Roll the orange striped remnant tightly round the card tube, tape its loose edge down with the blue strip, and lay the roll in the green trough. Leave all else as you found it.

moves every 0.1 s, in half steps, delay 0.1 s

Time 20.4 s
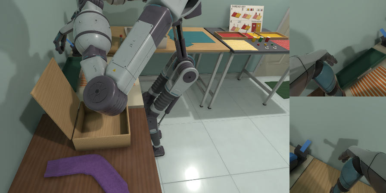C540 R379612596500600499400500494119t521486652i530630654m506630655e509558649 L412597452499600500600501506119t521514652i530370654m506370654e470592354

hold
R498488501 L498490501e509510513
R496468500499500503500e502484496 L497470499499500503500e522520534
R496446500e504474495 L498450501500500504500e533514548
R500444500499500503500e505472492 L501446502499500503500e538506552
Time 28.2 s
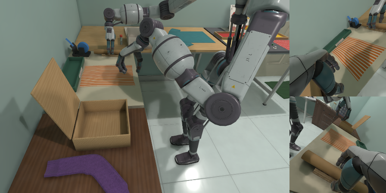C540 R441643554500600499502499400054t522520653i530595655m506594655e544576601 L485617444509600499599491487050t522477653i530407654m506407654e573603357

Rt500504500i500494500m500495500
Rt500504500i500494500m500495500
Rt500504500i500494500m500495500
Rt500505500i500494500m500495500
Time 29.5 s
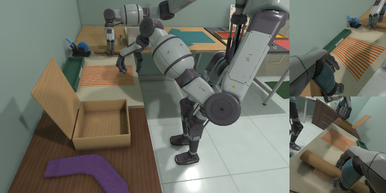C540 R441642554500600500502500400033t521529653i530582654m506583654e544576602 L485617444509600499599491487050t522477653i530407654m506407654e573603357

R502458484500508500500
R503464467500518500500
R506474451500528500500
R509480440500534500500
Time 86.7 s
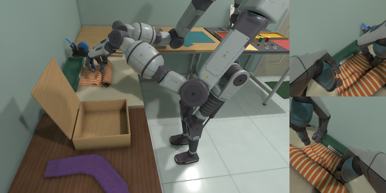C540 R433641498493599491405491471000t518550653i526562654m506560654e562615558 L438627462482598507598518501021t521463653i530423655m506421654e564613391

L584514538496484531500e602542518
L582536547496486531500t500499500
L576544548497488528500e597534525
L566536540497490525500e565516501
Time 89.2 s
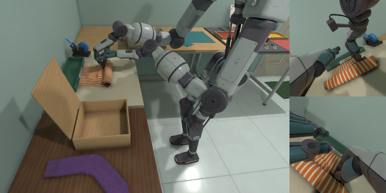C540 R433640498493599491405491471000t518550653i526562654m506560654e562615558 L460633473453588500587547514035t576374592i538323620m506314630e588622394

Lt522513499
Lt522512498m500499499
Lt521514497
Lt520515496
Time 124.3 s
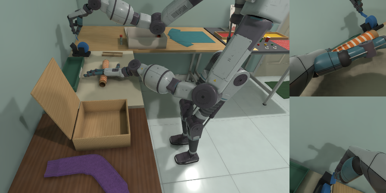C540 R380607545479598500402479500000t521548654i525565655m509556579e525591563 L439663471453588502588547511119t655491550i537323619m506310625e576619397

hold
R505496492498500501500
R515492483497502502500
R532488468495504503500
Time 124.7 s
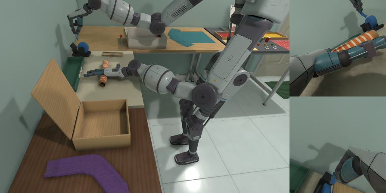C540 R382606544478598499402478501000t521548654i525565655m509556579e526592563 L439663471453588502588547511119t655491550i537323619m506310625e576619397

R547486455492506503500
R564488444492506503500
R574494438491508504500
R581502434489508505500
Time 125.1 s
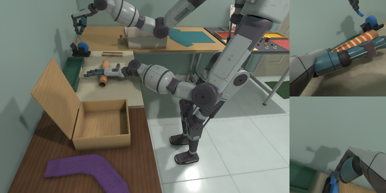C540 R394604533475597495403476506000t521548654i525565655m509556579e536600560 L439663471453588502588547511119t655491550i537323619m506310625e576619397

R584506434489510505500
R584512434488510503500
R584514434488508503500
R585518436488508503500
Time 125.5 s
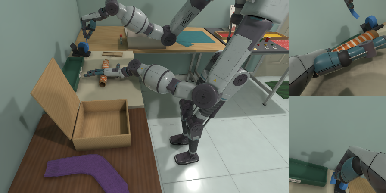C540 R411605519471595488405473515000t521548654i525565655m509556579e550611553 L439663471453588502588547511119t655491550i537323619m506310625e576619397

R588522436491508504500
R586524438491510504500
R584522439491510504500e582536461
R580524439491508504500e572524494
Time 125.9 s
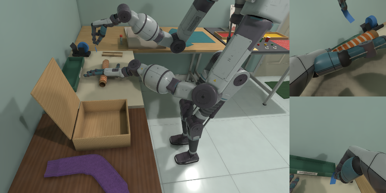C540 R431609505466593483408471525000t521548654i525565655m509556579e567620544 L439663471453588502588547511119t655491550i537323619m506310625e576619397

R573526443491506504500e569518501
R566530448489506502500e564516497
R560530449491506501500e555510505
R553534454494506502500e551508505
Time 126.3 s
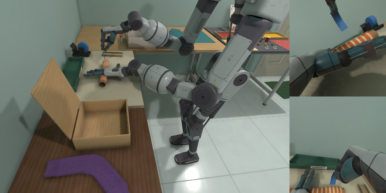C540 R443615495464591479409471530000t521548654i525565655m509556579e581623545 L439663471453588502588547511119t655491550i537323619m506310625e576619397

R542534458495504503500e542504506
R530542466e532504505
R520542475e518498517
R507540486e510498515
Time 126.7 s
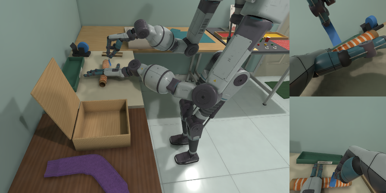C540 R450622488462590478410470533000t521548654i525565655m509556579e588624546 L439663471453588502588547511119t655491550i537323619m506310625e576619397

R500536493e507498507
R501530497499500498500e508502502
R499518498
hold
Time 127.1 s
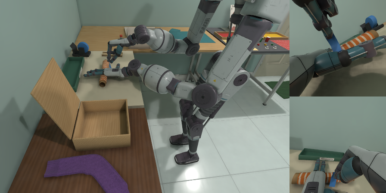C540 R450628487462590478410471533000t521548654i525565655m509556579e589624547 L439663471453588502588547511119t655491550i537323619m506310625e577619397

hold
R500500500
hold
hold
hold
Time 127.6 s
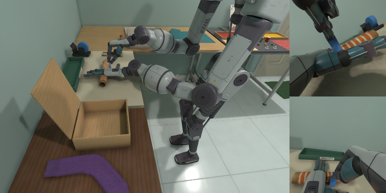C540 R450628487462590478410471533000t521548654i525565655m509556579e589624547 L439663471453588502588547511119t655491550i537323619m506310625e576619397

R491502501501496502500
R479502501501492502500
R471504502503488501500
R468506502502486499500
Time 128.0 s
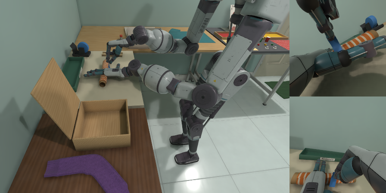C540 R446629487463590477409469527000t521548654i525565655m509556579e586623550 L439663471453588502588547511119t655491550i537323619m506310625e576619397

R465506501502488492500
R465506501499492484500
R464506499500496478500
R466510498501496476500
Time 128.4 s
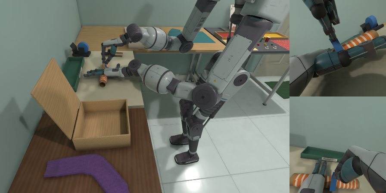C540 R440630487473593475405478522000t521548654i525565655m509556579e574620553 L439663471453588502588547511119t655491550i537323619m506310625e577619397

R467510497500496471500
R468514499501496468500e421476496
R471516500503494467500
R476520499501494468500
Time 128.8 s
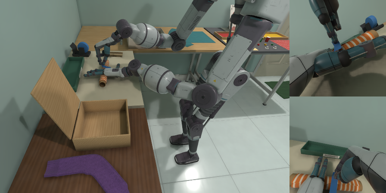C540 R435633486494597475402499518000t521548654i525565655m509556579e559616552 L439663471453588502588547511119t655491550i537323619m506310625e576619397

R480520499500496471500
R484520498501498476500
R488520500501498480500
R494520499502498484500
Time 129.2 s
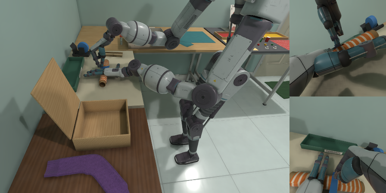C540 R432638486512596476403517516000t521548654i525565655m509556579e549612548 L439663471453588502588547511119t655491550i537323619m506310625e577619397

R500514500501498490500
R502508499
R503508501
hold
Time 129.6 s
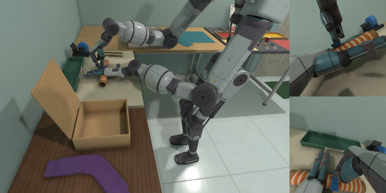C540 R432639486517596476403521515000t521549654i525565655m509556579e547611548 L439663471453588502588547511119t655491550i537323619m506310625e577619397

hold
hold
Ri500503501
hold
hold
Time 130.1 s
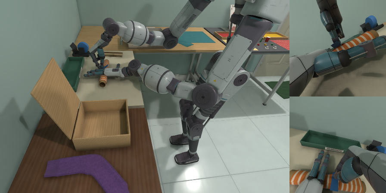C540 R432640486517596476403521515000t521552653i525569656m509556579e547612548 L439663471453588502588547511119t655491550i537323619m506310625e577619397

Ri501503500
Ri501503501
hold
Ri501503500
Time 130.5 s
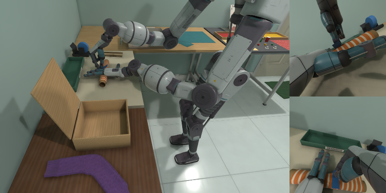C540 R433640486517596476403521515000t522556652i525574657m509556579e548612548 L439663471453588502588547511119t655491550i537323619m506310625e576619397

Ri501503501
hold
Ri501503500
Ri501503500
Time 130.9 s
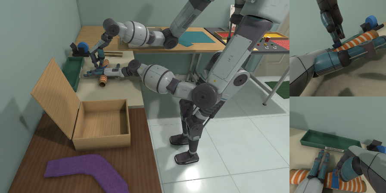C540 R432640486517596476403521515000t522559650i526578658m509556579e548612548 L439663471453588502588547511119t655491550i537323619m506310625e576619397

hold
Ri502503500
Ri502503500
hold
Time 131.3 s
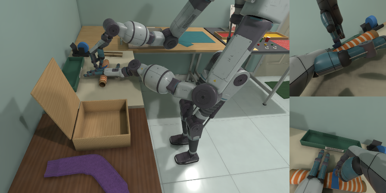C540 R432640486517596476403521515000t522560650i528580658m509556579e548612548 L439663471453588502588547511119t655491550i537323619m506310625e576619397

R503500501i501503500
R507500500i501503500
R510500501
R510500501i500503500
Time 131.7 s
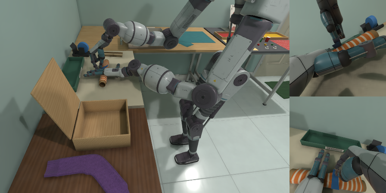C540 R433640486517596476403521515000t522560650i530584658m509556579e549612548 L439663471453588502588547511119t655491550i537323619m506310625e576619397

R511500502i500503500
R510500501
R508498502i500503500
R506498501
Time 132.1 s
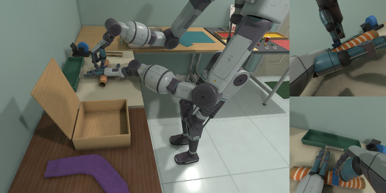C540 R435639486517596476403521515000t523561650i530587658m509556579e550613549 L439663471453588502588547511119t655491550i537323619m506310625e577619397

Ri500503500
Ri500503500
R500500500
Ri500503500
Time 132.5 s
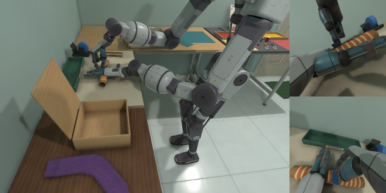C540 R436639486517596476403521515000t523561650i530592658m509556579e550613549 L439663471453588502588547511119t655491550i537323619m506310625e577619397

hold
R503500501
R507498500
R510494501
R508486502501498502500
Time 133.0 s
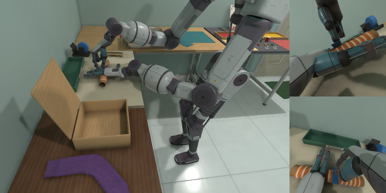C540 R437638487517596476403521515000t523561650i530593658m509556579e551613549 L439663471453588502588547511119t655491550i537323619m506310625e577619397

R503474505504494502500
R501466513508490505500
R502470529514484507500
R507480543518478510500
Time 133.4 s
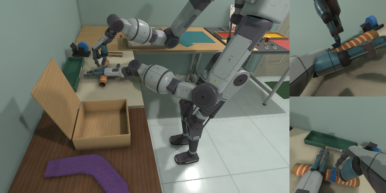C540 R438632490514597483402516509000t522561650i530593658m509556579e550611554 L439663471453588502588547511119t655491550i537323619m506310625e576619397

R508488557519476511500
R508498557516476511500
R508512550513480509500
R507520536510486505500
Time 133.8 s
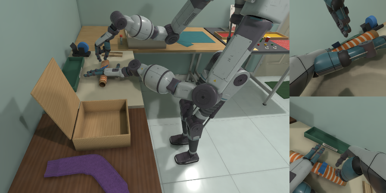C540 R440632502508600498401508493000t522560650i530593658m509556579e553608566 L439663471453588502588547511119t655491550i537323619m506310625e577619397

R508524523507492503500
R510520515504496502500
R514514507
R517506504
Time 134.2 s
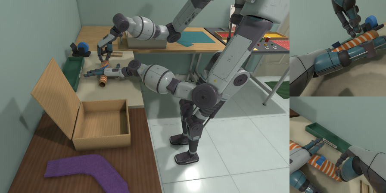C540 R442636505506600501401506491000t522560650i530593658m509556579e557608570 L439663471453588502588547511119t655491550i537323619m506310625e576619397

R517502501
R517498501
R517498501
R516494502
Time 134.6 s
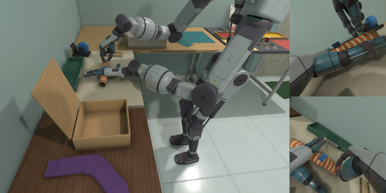C540 R445635506506600501401506491000t522560650i530593658m509556579e559609571 L439663471453588502588547511119t655491550i537323619m506310625e576619397

R512486500
R506476494
R497464481
R490462466
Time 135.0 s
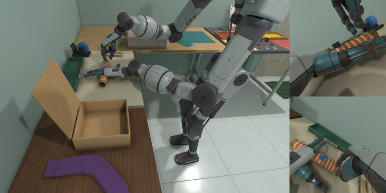C540 R447630503506600501401506491000t522560650i530593658m509556579e559608571 L439663471453588502588547511119t655491550i537323619m506310625e577619397

R483470451499500503500
R479484442500500504500
R479494438500500507500e472504461
R479498438498500508500
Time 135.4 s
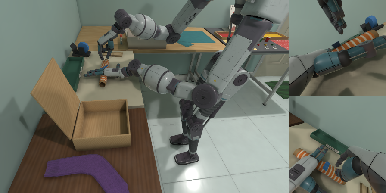C540 R443626493503600501400503491000t522560650i530593658m509556579e552609563 L439663471453588502588547511119t655491550i537323619m506310625e577619397

R483502447
R487500461499500506500
R493500481
R497502495
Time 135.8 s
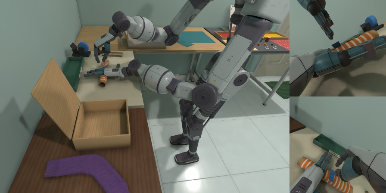C540 R440626485500600500400500491000t522560650i530593658m509556579e550610558 L439663471453588502588547511119t655491550i537323619m506310625e576619397

hold
hold
R497502499497498495500t499480503i494483497m500498514
R494504502493498490500t499478503i494485497
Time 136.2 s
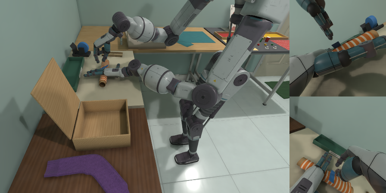C540 R440627485501600499400501491000t522557651i528590657m509555581e549610557 L439663471453588502588547511119t655491550i537323619m506310625e577619397

R491506504489500483500
R489508505485500481500
R486508504484500479500i499500500
R486508504483500478500
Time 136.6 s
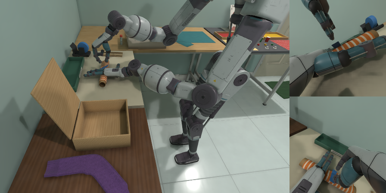C540 R438628485513599490401512490007t521539653i524578655m509554592e546609556 L439663471453588502588547511119t655491550i537323619m506310625e576619397

R486508504483500478500
R488510503484500479500
R491514504486500483500
R494518502489500483500
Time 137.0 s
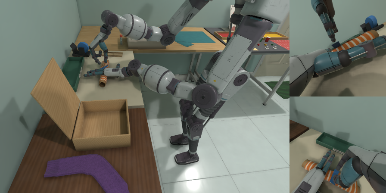C540 R436630485528594479404526487007t521539653i523579655m509554592e542607553 L439663471453588502588547511119t655491550i537323619m506310625e577619397

R497518502490500485500
R497516502490500488500
R497516502492500491500
R497512502496500493500
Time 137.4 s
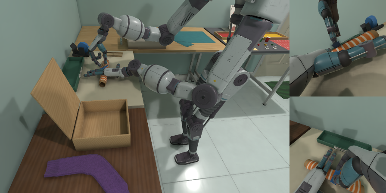C540 R436633485537589473407534485007t521539653i523579655m509554592e540607551 L439663471453588502588547511119t655491550i537323619m506310625e577619397

R498506501498500497500
hold
hold
hold
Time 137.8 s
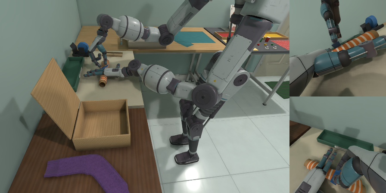C540 R436634485538588472408535484007t521539653i523579655m509554592e540607551 L439663471453588502588547511119t655491550i537323619m506310625e577619397

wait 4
R500508500
R502518499
R502524499
R504520500
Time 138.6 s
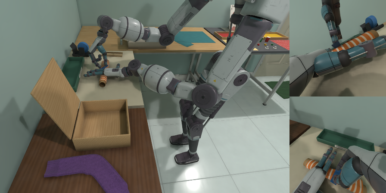C540 R436637485538588472408535485007t521539653i523579655m509554592e541607551 L439663471453588502588547511119t655491550i537323619m506310625e577619397

R507512500500500507500
R510508501499500517500
R513504501497500525500
R514500503496500531500
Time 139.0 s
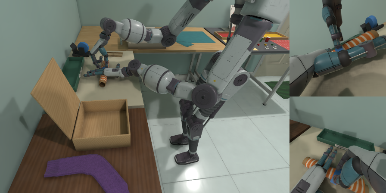C540 R438639485526592471404522484007t521539653i523579655m509554592e548610553 L439663471453588502588547511119t655491550i537323619m506310625e576619397

R516498502496500534500
R514500500496500534500
R516502499496500534500
R516502499497500535500
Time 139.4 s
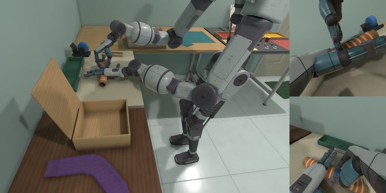C540 R440638485506595469401501484007t521539653i523579655m509554592e561615558 L439663471453588502588547511119t655491550i537323619m506310625e576619397

R516504499497500535500
R514504500496500534500
R513504501496500531500
R511504502497500525500
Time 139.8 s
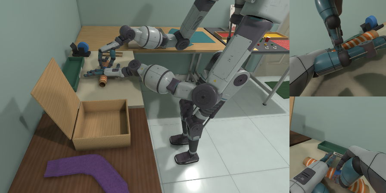C540 R442639486483593467404477484007t521539653i523579655m509554592e576618560 L439663471453588502588547511119t655491550i537323619m506310625e576619397

R506502501498500516500
hold
R499502498
hold
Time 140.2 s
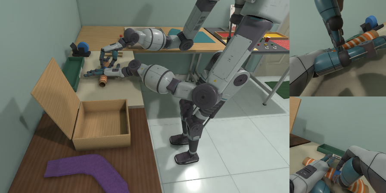C540 R442639486477591467406471485007t521539653i523579655m509554592e580619560 L439663471453588502588547511119t655491550i537323619m506310625e576619397

hold
hold
R500502500
hold
hold
R500502500
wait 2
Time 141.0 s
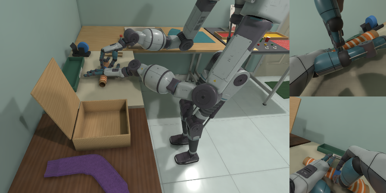C540 R442639486477591467406471485007t521539653i523579655m509554592e580619560 L439663471453588502588547511119t655491550i537323619m506310625e577619397

R496498500500500493500
R492496503500500486500
R487494501504500476500
R484496501504500469500
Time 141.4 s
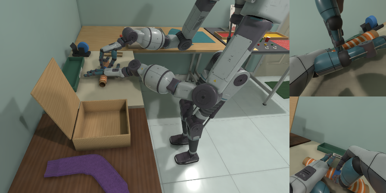C540 R442639486486593467403480485007t521539653i523579655m509554592e574618560 L439663471453588502588547511119t655491550i537323619m506310625e577619397

R481496500503500465500
R481500500504500462500
R483498499505500459500
R482500497505500459500
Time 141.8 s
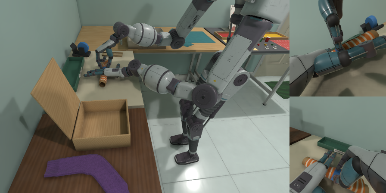C540 R439639486511595469401506484007t521539653i523579655m509554592e558614557 L439663471453588502588547511119t655491550i537323619m506310625e577619397

R482502497504500462500
R484504498503500465500
R490504499503500472500
R496504500503500479500
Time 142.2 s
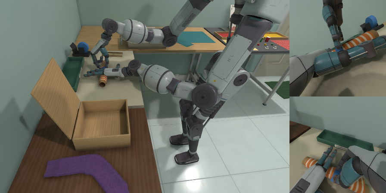C540 R437639485534590471406531485007t521539653i523578655m509554592e545609553 L439663471453588502588547511119t655491550i537323619m506310625e577619397

R501504502503500486500
R501502502501500490500
R500504500501500494500
R500502500i500499500
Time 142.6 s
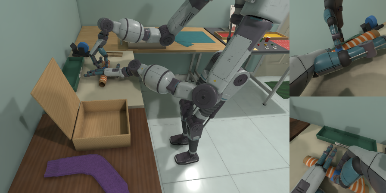C540 R438639486541587472409538485007t521539653i523579655m509554592e541607551 L439663471453588502588547511119t655491550i537323619m506310625e577619397

hold
hold
hold
R497500499501502490500
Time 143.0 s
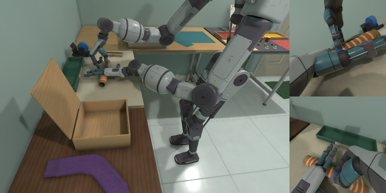C540 R438639486541587472409538485007t521539653i523578655m509554592e541607551 L439663471453588502588547511119t655491550i537323619m506310625e577619397

R496500500501504483500
R494496499501504480500
R499496498503504482500
R504492500501504494500
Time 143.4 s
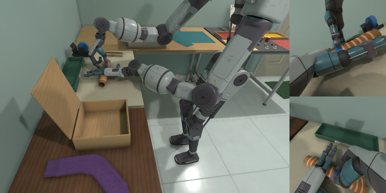C540 R438639485551581472414550488007t521539653i523578655m509554592e536605548 L439663471453588502588547511119t655491550i537323619m506310625e577619397

R510494501500502507500
R514494503499500520500
R517496501499498524500
R517496501497500525500
